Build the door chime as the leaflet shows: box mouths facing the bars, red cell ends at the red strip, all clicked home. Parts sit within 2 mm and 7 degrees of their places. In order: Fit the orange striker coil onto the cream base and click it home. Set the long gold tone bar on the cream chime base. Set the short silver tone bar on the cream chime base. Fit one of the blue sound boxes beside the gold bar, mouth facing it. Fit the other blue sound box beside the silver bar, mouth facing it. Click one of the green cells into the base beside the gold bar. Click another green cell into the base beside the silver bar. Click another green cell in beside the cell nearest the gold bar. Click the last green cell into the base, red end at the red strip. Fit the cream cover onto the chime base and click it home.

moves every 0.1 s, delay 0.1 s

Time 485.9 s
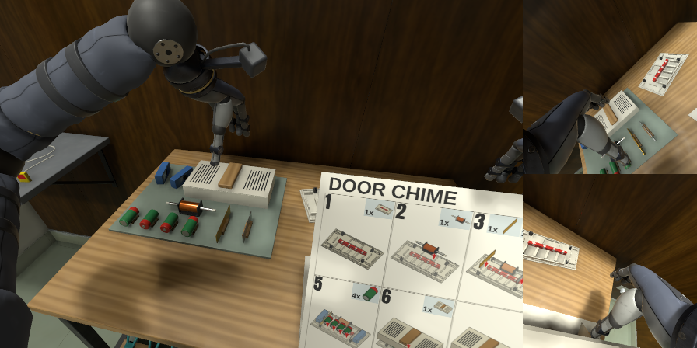C535 R602566328500600500537500593096t515488623i521606624m504606625r487607622l472604602e631557246 L487557354500600500463500407096t515512623i521394624m504394625r487393622l472396602e406544323 E522536

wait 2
Li501500500r500511501l500502501
Li502500500m501500500r500542494l502524507
Li502500500m502500500r502563467l506554496
Lr503549448l507560468
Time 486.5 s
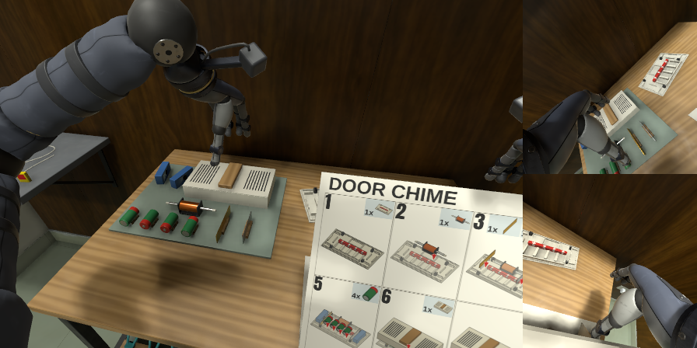C535 R602566328500600500537500593096t515488623i521606624m504606625r487607622l472604602e631557246 L487557354500600500463500407096t515512623i523395624m505394625r488439612l474425609e406544323 E522536

Lr502522458l505537455
Lr501503481l501510466
Ll500500486
Lt500499500i501502501m500501500r500499495l500499494
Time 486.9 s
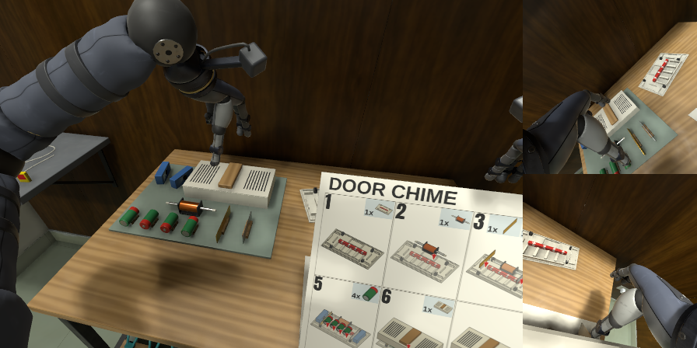C535 R602566328500600500537500593096t515488623i521606624m504606625r487607622l472604602e631557246 L487557354500600500463500407096t515512623i523394624m506394625r490461571l478462564e406544323 E522536

R501500503 L497503501t500491501i500512501m500509500
R503500507 L492509504500499500500t500489501i500514501m500512500
R505499514 L485518508501498500500t500486501i500511500m500512500
R508498522 L478527512501496500500t500488500i500510500m500512500
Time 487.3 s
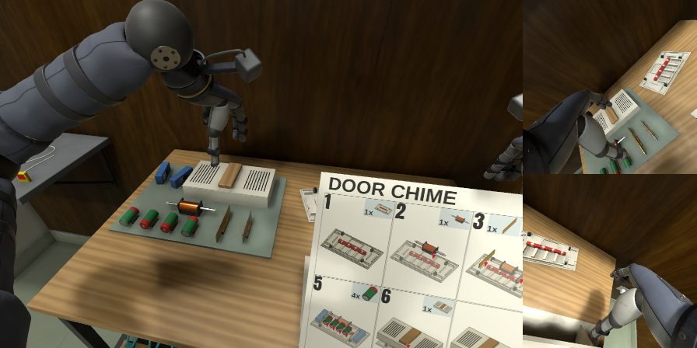C535 R603566331500600500537500593096t515488623i521606624m504606625r487607622l472604602e630557248 L484561356500600501464501407078t515500624i523409626m506406625r490460566l479461560e402546321 E522536

R509494525 L473534514501496499500t500487500i500511500m500512500
R509489524 L470538516501496499500t500487500i500511500m500512500
R507483518 L468539516501495500500t500488500i500511500m500512500
R505477511 L468539516501495500500t500490500i500506500m500511500
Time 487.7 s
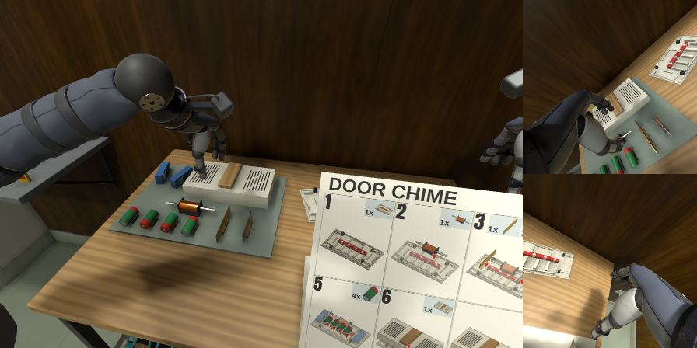C535 R606563340500600500537501593096t515488623i521606624m504606625r487607622l472604602e627555253 L473574362501600502470502405052t515486624i523421626m506419625r490460566l479461560e394552314 E522536

R503479506 L468539516502495499500t500498500i500506500m500505500
R501485503 L468540516502495499500t500498500m500504500
R500492501 L472537514501496500500t500501500i500502500m500501500
L480532511501497500500t500492499i500504499m500505499r500500499l500500499
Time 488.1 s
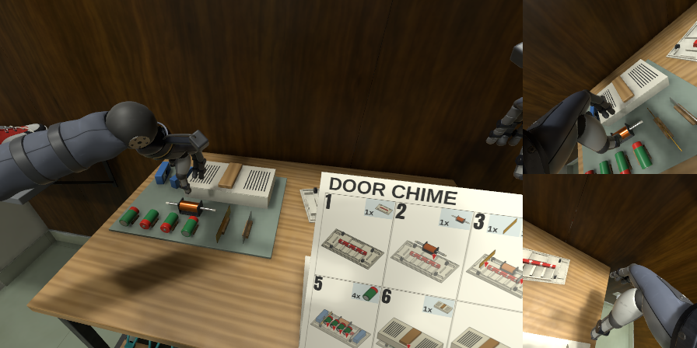C535 R608555343500600500537500593096t515488623i521606624m504606625r487607622l472604602e625550257 L458594370501600503477504403038t515481624i523428626m506428625r490460566l479461560e384557302 E522536

L489524506501498500500t500497500i500501500m501501500r500500499l501500500
L495516502t500493499i500504499m500503499l500500499
L499508500t500501500i500499500m500499500r500500501l500500501
L500504500
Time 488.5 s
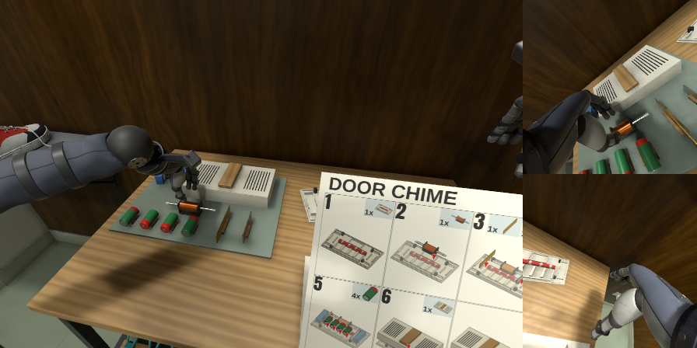C535 R607555343500600500537500593096t515488623i521606624m504606625r487607622l472604602e624550257 L455601371501600504479504402029t515475624i523431625m506430625r490460566l479461559e382558300 E522536

hold
hold
R500499500 Ll500500499
Lr500500499
hold
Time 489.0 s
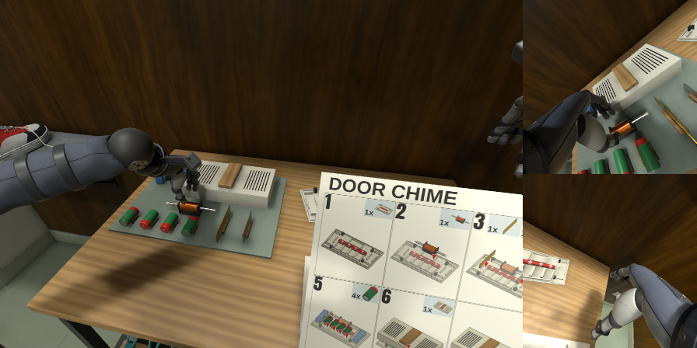C535 R608554343500600500537500593096t515488623i521606624m504606625r487607622l472604602e624550257 L455602371501600504479504402033t515477624i523429625m506429625r490460567l478461560e382558300 E522536

hold
L500505498
L501511497
L500513498
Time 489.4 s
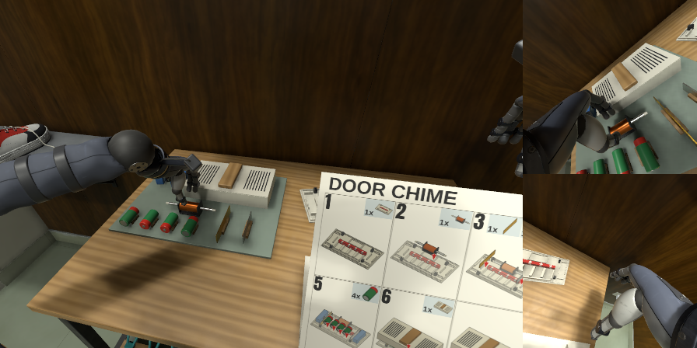C535 R608554343500600500537500593096t515488623i521606624m504606625r487607622l472604602e624550257 L455603371501600504479504402033t515477624i523429625m506429625r490460566l478461559e382558300 E522536

L500513499
L500512500
L500510500
L500507500
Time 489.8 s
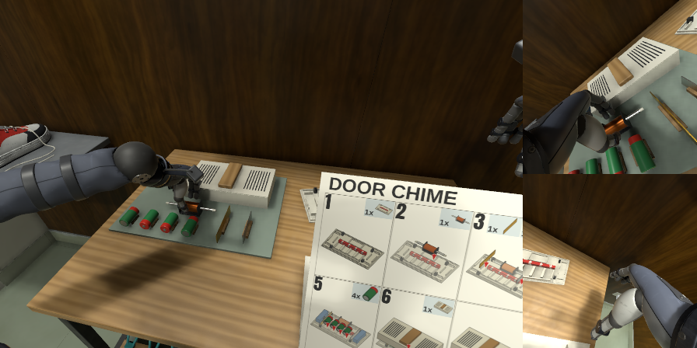C535 R607554343500600500537500593096t515488623i521606624m504606625r487607622l472604602e624550257 L455608371501600504479504402033t515477624i523429625m506429625r490460566l478461559e382559300 E522536

L500505500
L500504500
L500503500
hold
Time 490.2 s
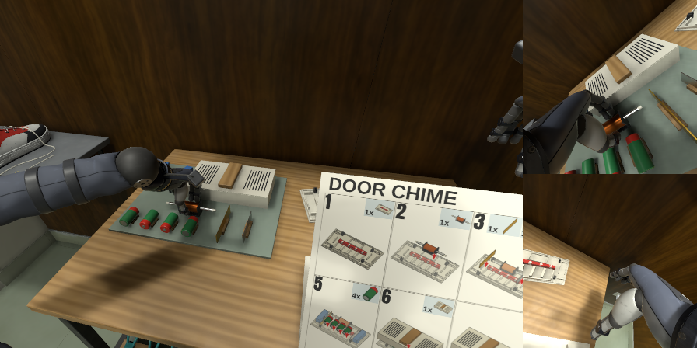C535 R607554343500600500537500593096t515488623i521606624m504606625r487607622l472604602e624550257 L455611371501600504479504402033t515477624i523429625m506429625r490460566l478461559e382560300 E522536

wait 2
L500500500t500496500i500504500m500504500
L500500501
Lt500496500i500504500m500504500
L500500501t500497500i500504500m500504500
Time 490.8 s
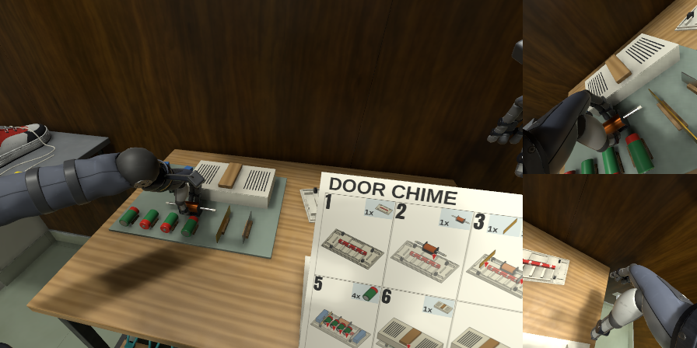C535 R607554343500600500537500593096t515488623i521606624m504606625r487607622l472604602e624550257 L455611371501600504479504402026t515474624i523433625m506433625r490460566l478461559e382560300 E522536

Lt500497500i500504500m500504500
Lt500501500i500505500m500499500
Lt500496499i500502499m500501499
Lt501486497i499505498m500506498r500500498l501500498
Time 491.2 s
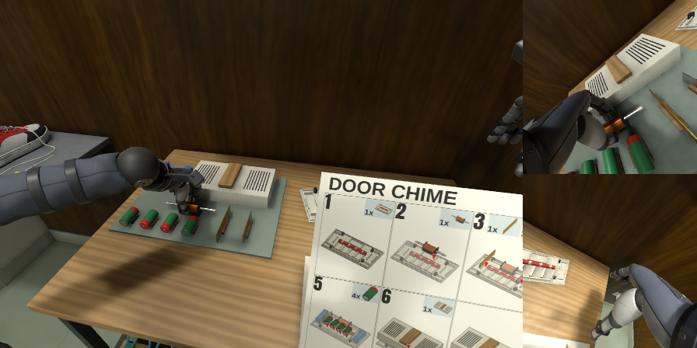C535 R607554343500600500537500593096t515488623i521606624m504606625r487607622l472604602e624550257 L455611371501600504479504402024t515474624i524436626m506434625r490460566l478461559e382560300 E522536

Lt502478493i499508497m500510496r500500497
Lt502478493i499510497r500500497l501499497
Lt502478493i499511497m499511496r500500497
Lt502479493i498511497r500500497l501499498
L500497500r500500497l500500498
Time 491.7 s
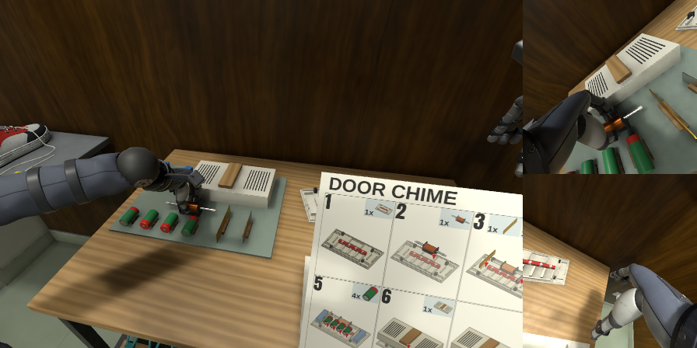C535 R607554343500600500537500593096t515488623i521606624m504606625r487607622l472604602e624550257 L455611371501600504479504402020t515471624i524436625m506435625r490460562l479460556e382560300 E522536

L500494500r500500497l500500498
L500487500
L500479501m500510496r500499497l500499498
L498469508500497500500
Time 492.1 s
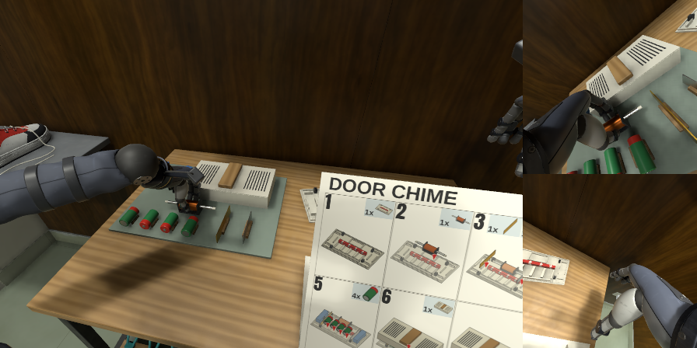C535 R608554343500600500537500593096t515488623i521606624m504606625r487607622l472604602e624550257 L455608371501600504479504402020t515471624i523436625m506436625r490460559l479460554e382559300 E522536

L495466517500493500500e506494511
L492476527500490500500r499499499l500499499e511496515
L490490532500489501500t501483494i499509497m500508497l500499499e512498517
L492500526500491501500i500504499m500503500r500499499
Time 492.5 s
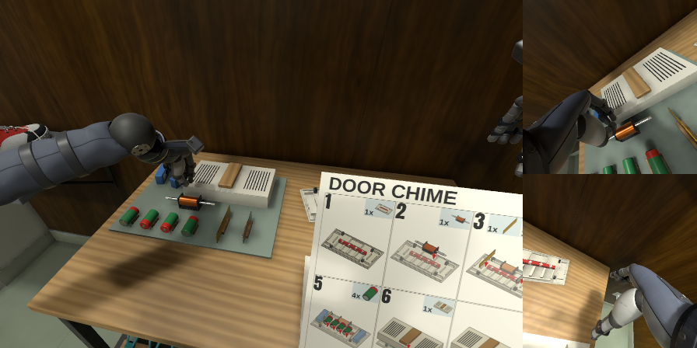C535 R607554343500600500537500593096t515488623i521606624m504606625r487607622l472604602e624550257 L453596378501600505488505401000t517455619i522444623m506444621r490459557l478459552e384558304 E522536

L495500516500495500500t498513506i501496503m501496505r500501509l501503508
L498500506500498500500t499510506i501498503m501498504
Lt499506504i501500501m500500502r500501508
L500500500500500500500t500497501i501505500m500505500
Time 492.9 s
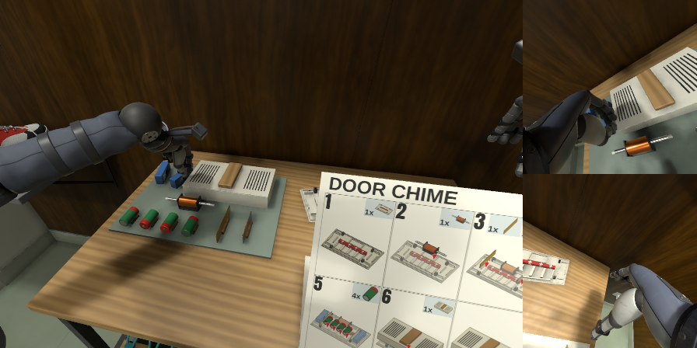C535 R608554343500600500537500593096t515488623i521606624m504606625r487607622l472604602e624550257 L451596386500600504496504400005t515462623i523441625m506443625r490460563l479461558e388558308 E522536

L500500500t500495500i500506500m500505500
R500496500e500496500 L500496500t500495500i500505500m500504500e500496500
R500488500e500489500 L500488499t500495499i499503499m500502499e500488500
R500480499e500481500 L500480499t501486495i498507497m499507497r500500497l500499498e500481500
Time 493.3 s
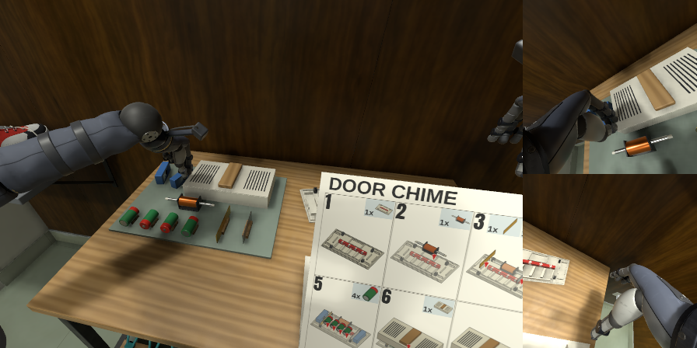C535 R608554343500600500537500593096t515488623i521606624m504606625r487607622l472604602e624548257 L451596386500600504496504400000t515459625i524448626m506448625r490460566l479461559e388556308 E522536

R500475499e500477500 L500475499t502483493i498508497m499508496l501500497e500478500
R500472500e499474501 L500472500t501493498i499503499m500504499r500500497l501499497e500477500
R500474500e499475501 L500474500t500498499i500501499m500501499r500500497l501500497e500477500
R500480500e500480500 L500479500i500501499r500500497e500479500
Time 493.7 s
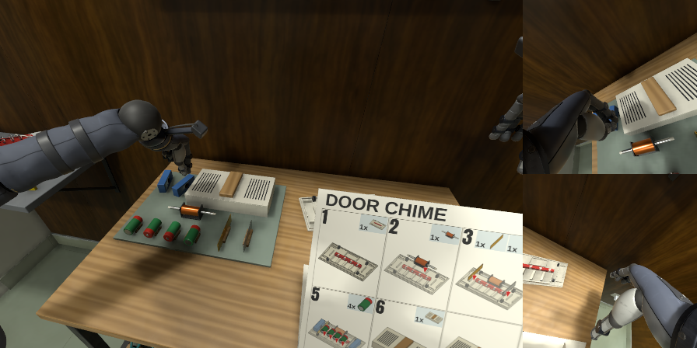C535 R608553343500600500537500593096t515488623i521606624m504606625r487607622l472604602e624549258 L451594386500600504496504400000t515456624i523449625m506449625r490460563l479461557e388557308 E522536

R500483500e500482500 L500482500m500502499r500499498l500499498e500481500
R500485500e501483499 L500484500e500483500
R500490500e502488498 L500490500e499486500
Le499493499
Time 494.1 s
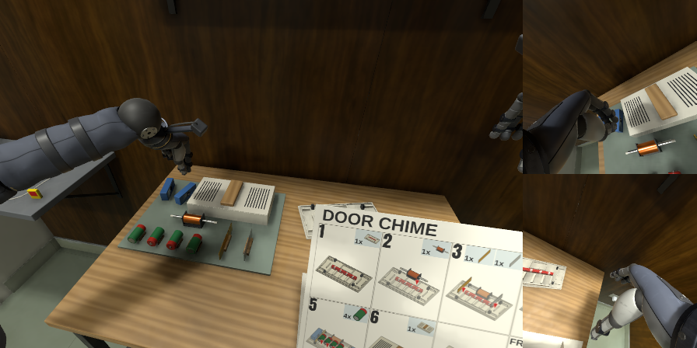C535 R607553343500600500537500593096t515488623i521606624m504606625r487607622l472604602e624548257 L451595386500600504496504400000t515457624i524448625m507449625r490459560l479460554e388557308 E522536

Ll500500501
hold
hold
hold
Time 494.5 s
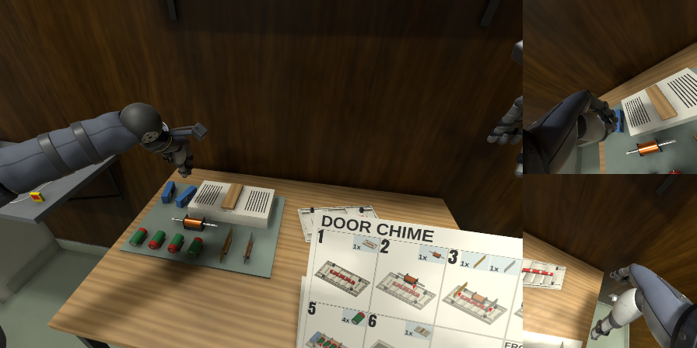C535 R607555343500600500537500593096t515488623i521606624m504606625r487607622l472604602e624550257 L451596386500600504496504400000t515457624i524448625m507449625r490459560l479459555e388558308 E522536

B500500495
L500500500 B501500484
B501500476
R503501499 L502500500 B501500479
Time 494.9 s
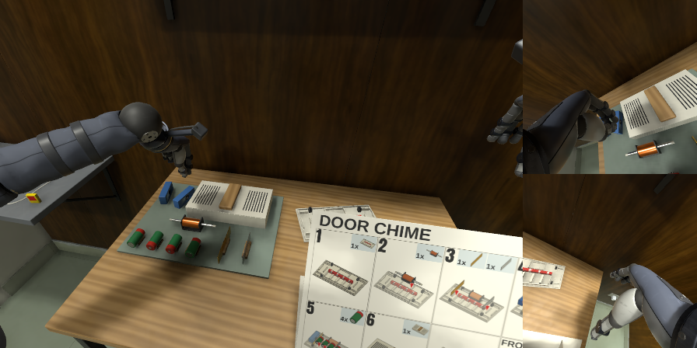C535 R608554343500600500537500593096t515488623i521606624m504606625r487607622l472604602e625550256 L451596386500600504496504400000t515457624i524448625m507449625r490459561l479459555e389558309 E522536

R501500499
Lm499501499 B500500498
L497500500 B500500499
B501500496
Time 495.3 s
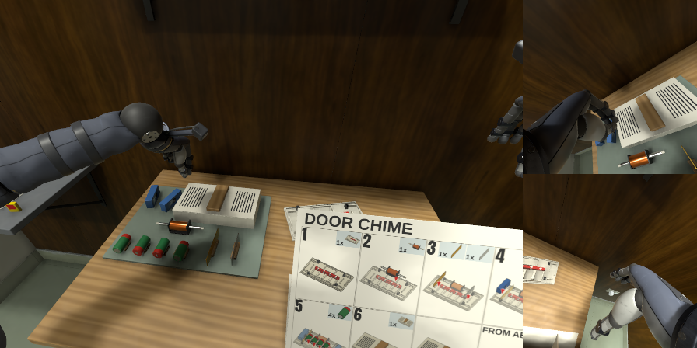C535 R607554343500600500537500593096t515488623i521606624m504606625r487607622l472604602e624550257 L451596386500600504496504400000t515457624i524448625m506449625r490459561l479459555e387558308 E522536

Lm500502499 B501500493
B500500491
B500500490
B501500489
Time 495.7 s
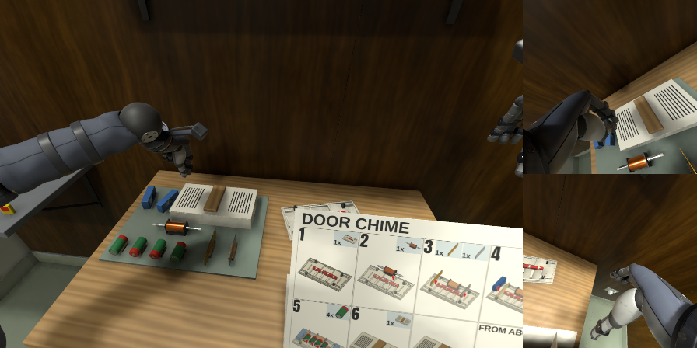C535 R607554343500600500537500593096t515488623i521606624m504606625r487607622l472604602e624550257 L451596386500600504496504400000t515457624i524448625m506449625r490459561l479459555e388558308 E522536

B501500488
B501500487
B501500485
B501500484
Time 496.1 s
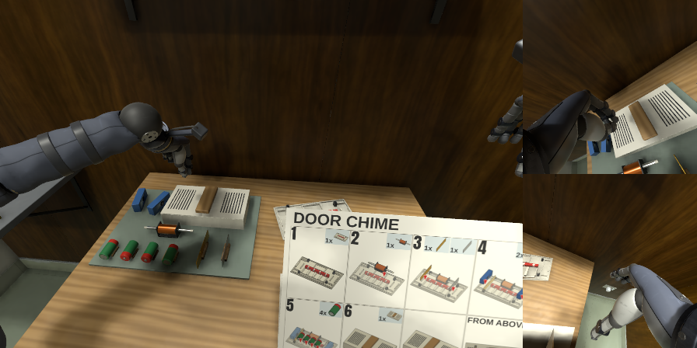C535 R607554343500600500537500593096t515488623i521606624m504606625r487607622l472604602e625550256 L451596386500600504496504400000t515457624i524448625m506449625r490459561l479459555e388558309 E522536

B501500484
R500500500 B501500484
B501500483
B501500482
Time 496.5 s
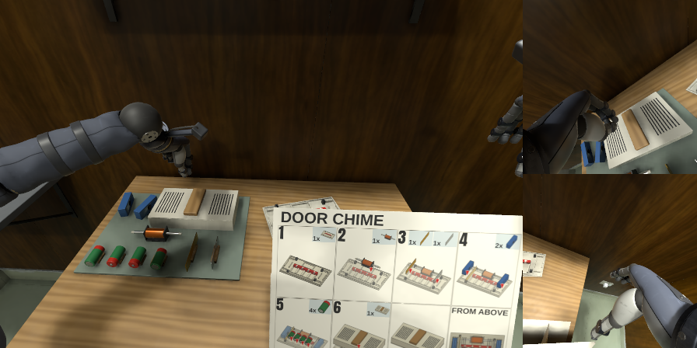C535 R607554343500600500537500593096t515488623i521606624m504606625r487607622l472604602e624550257 L451596386500600504496504400000t515457624i524448625m506449625r490459561l479459555e388558308 E522536

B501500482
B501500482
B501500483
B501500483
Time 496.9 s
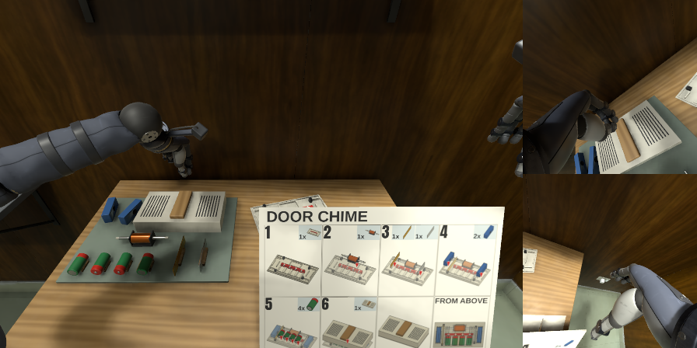C535 R607554343500600500537500593096t515488623i521606624m504606625r487607622l472604602e624550257 L451596386500600504496504400000t515457624i524448625m506449625r490459561l479459555e388558308 E522536

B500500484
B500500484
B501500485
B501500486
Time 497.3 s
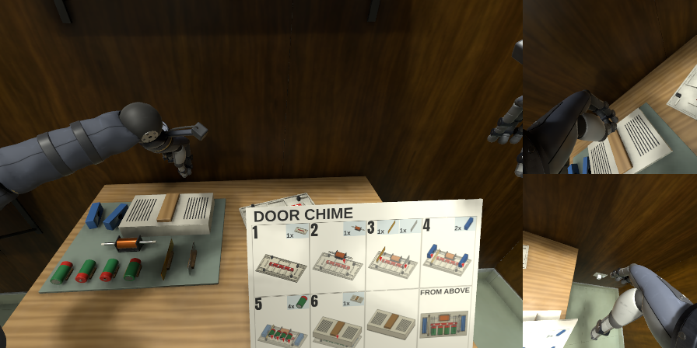C535 R607554343500600500537500593096t515488623i521606624m504606625r487607622l472604602e625550257 L451596386500600504496504400000t515457624i524448625m506449625r490459561l479459555e388558309 E522536

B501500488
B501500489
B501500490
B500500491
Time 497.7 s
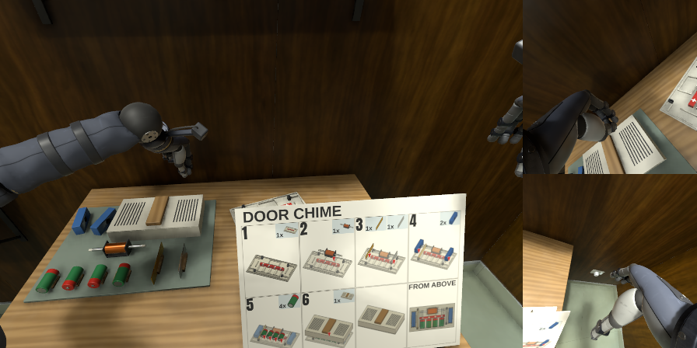C535 R607554343500600500537500593096t515488623i521606624m504606625r487607622l472604602e625550257 L451596386500600504496504400000t515457624i524448625m506449625r490459561l479459555e388558308 E522536

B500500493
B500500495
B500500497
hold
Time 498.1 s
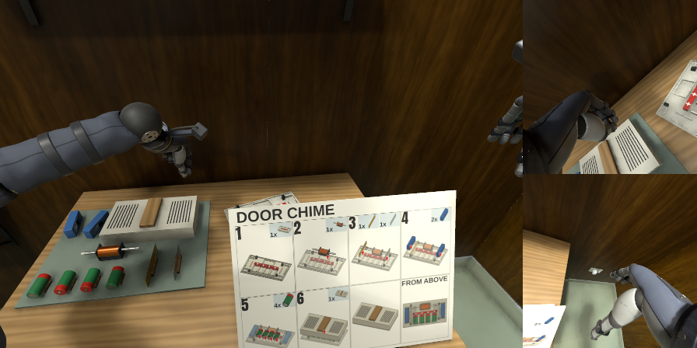C535 R607554343500600500537500593096t515488623i521606624m504606625r487607622l472604602e624550257 L451596386500600504496504400000t515457624i524448625m506449625r490459561l479459555e388558308 E522536

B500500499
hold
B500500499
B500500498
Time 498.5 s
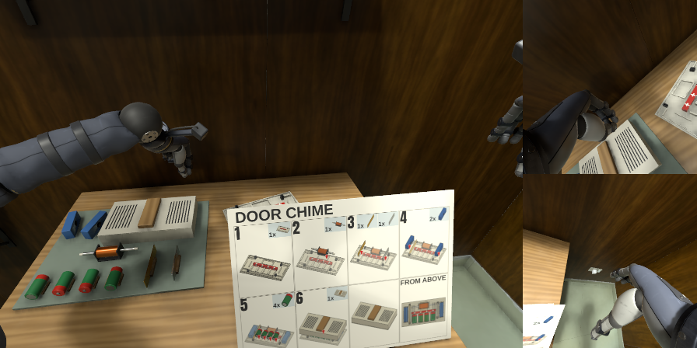C535 R607554343500600500537500593096t515488623i521606624m504606625r487607622l472604602e624550257 L451596386500600504496504400000t515457624i524448625m506449625r490459561l479459555e388558308 E522536

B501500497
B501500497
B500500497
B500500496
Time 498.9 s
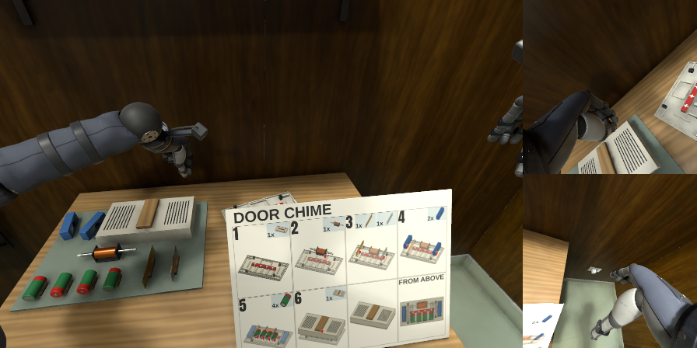C535 R607554343500600500537500593096t515488623i521606624m504606625r487607622l472604602e624550257 L451596386500600504496504400000t515457624i524448625m506449625r490459561l479459555e388558308 E522536

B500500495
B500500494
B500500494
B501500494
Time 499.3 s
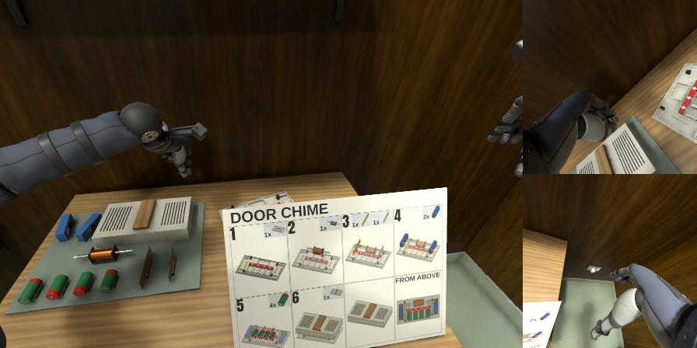C535 R607554343500600500537500593096t515488623i521606624m504606625r487607622l472604602e625550257 L451596386500600504496504400000t515457624i524448625m506449625r490459561l479459555e388558308 E522536

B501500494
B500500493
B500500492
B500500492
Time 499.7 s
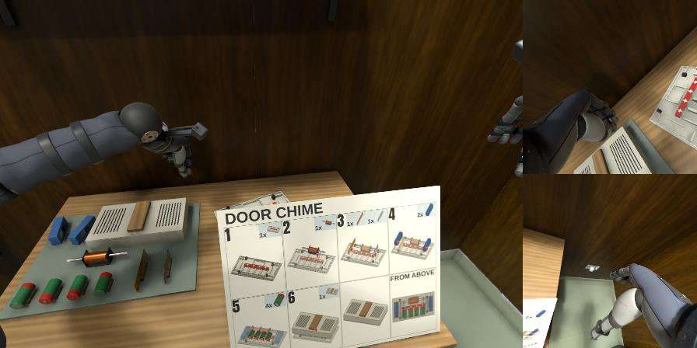C535 R607554343500600500537500593096t515488623i521606624m504606625r487607622l472604602e625550257 L451596386500600504496504400000t515457624i524448625m506449625r490459561l479459555e388558308 E522536

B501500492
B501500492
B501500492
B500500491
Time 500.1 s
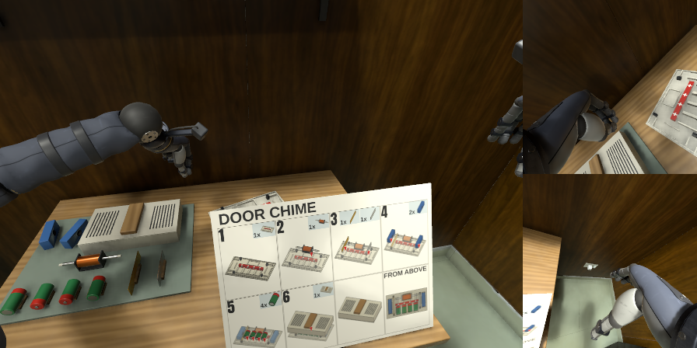C535 R607554343500600500537500593096t515488623i521606624m504606625r487607622l472604602e624550257 L451596386500600504496504400000t515457624i524448625m506449625r490459561l479459555e388558308 E522536

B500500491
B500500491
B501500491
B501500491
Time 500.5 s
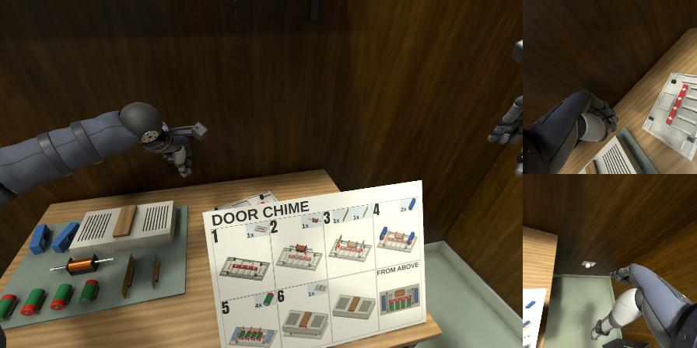C535 R607554343500600500537500593096t515488623i521606624m504606625r487607622l472604602e624550257 L451596386500600504496504400000t515457624i524448625m506449625r490459561l479459555e388558308 E522536

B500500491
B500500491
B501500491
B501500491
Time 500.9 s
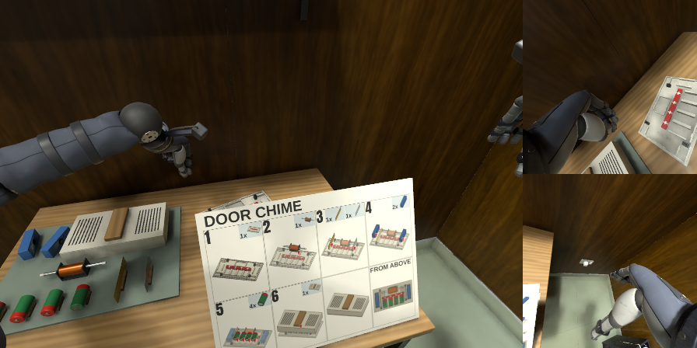C535 R607554343500600500537500593096t515488623i521606624m504606625r487607622l472604602e624550257 L451596386500600504496504400000t515457624i524448625m506449625r490459561l479459555e388558308 E522536

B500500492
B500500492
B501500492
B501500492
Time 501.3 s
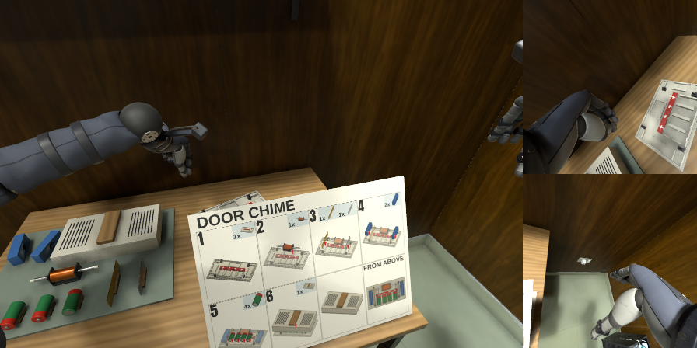C535 R607554343500600500537500593096t515488623i521606624m504606625r487607622l472604602e624550257 L451596386500600504496504400000t515457624i524448625m506449625r490459561l479459555e388558308 E522536

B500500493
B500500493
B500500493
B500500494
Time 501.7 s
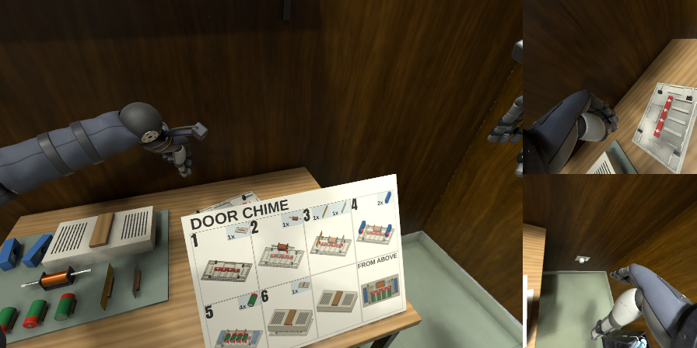C535 R607554343500600500537500593096t515488623i521606624m504606625r487607622l472604602e624550257 L451596386500600504496504400000t515457624i524448625m506449625r490459561l479459555e388558308 E522536

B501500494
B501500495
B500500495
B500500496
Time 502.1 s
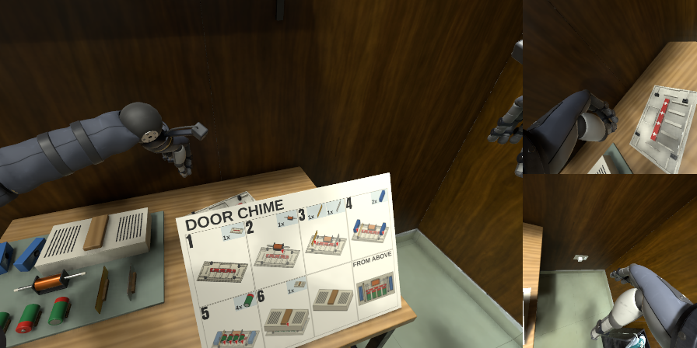C535 R607554343500600500537500593096t515488623i521606624m504606625r487607622l472604602e624550257 L451596386500600504496504400000t515457624i524448625m506449625r490459561l479459555e388558308 E522536

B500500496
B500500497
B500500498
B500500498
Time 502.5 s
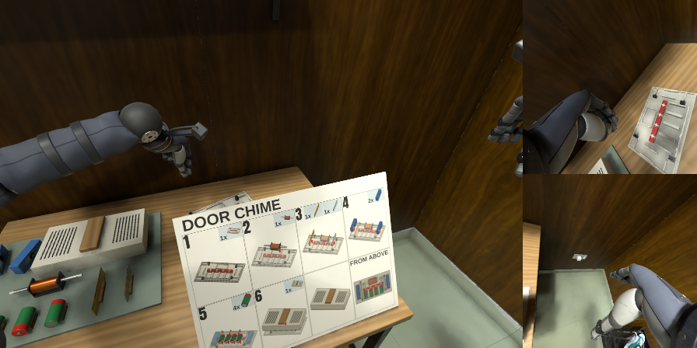C535 R607554343500600500537500593096t515488623i521606624m504606625r487607622l472604602e624550257 L451596386500600504496504400000t515457624i524448625m506449625r490459561l479459555e388558308 E522536

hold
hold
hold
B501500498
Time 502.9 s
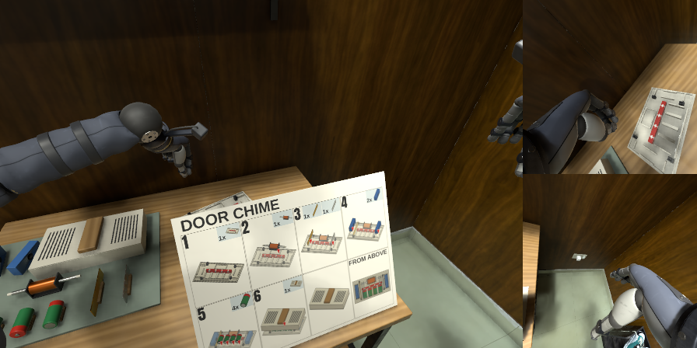C535 R607554343500600500537500593096t515488623i521606624m504606625r487607622l472604602e624550257 L451596386500600504496504400000t515457624i524448625m506449625r490459561l479459555e388558308 E522536

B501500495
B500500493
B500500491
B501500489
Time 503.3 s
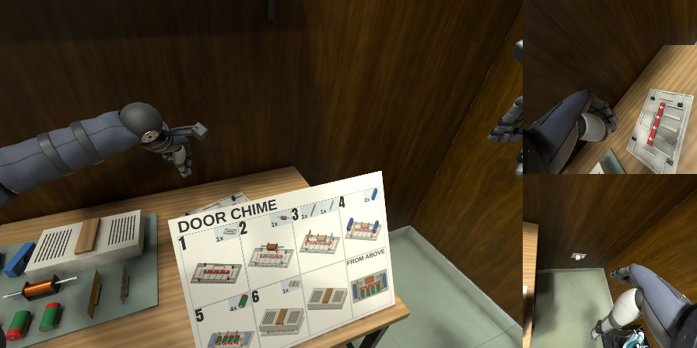C535 R607554343500600500537500593096t515488623i521606624m504606625r487607622l472604602e624550256 L451596386500600504496504400000t515457624i524448625m506449625r490459561l479459555e388558308 E522536

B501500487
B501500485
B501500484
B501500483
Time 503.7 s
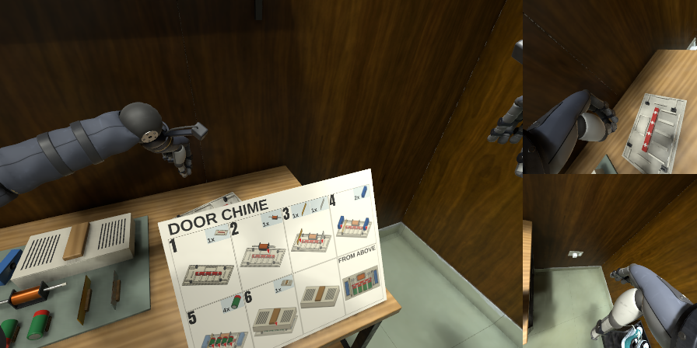C535 R607554343500600500537500593096t515488623i521606624m504606625r487607622l472604602e624550257 L451596386500600504496504400000t515457624i524448625m506449625r490459561l479459555e388558308 E522536

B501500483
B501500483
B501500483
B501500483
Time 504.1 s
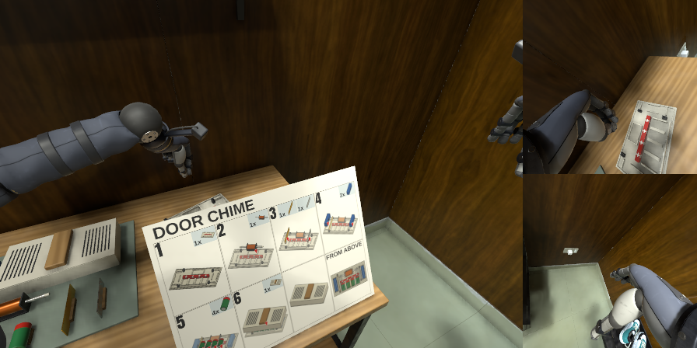C535 R607554343500600500537500593096t515488623i521606624m504606625r487607622l472604602e624550257 L451596386500600504496504400000t515457624i524448625m506449625r490459561l479459555e388558308 E522536

B500500484
B500500486
B501500487
B501500488
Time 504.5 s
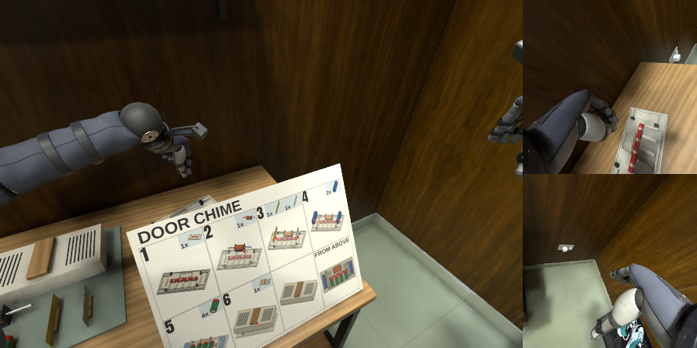C535 R607554343500600500537500593096t515488623i521606624m504606625r487607622l472604602e625550257 L451596386500600504496504400000t515457624i524448625m506449625r490459561l479459555e388558309 E522536

B501500490
B500500492
B500500494
hold
